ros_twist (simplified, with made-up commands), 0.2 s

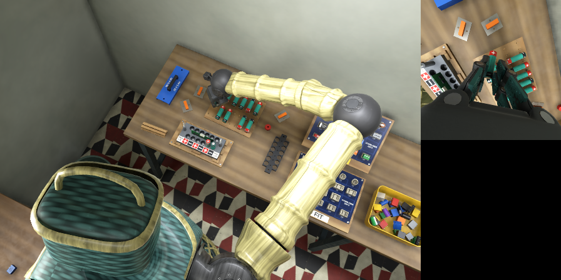R 709 29 924, 16 14 -98, 68 -73 0, 17. Base. Camera 64 -168 2269, 33 11 -94, 34 -94 1

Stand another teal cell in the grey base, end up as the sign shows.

twist: {linear: {x: -0.087, y: 0.014, z: 0.048}, angular: {x: -0.30, y: 0.31, z: 0.59}}
gripper: {position: 0.000}
cmd_vel: {linear: {x: 0.000, y: 0.000}, angular: {z: 0.00}}
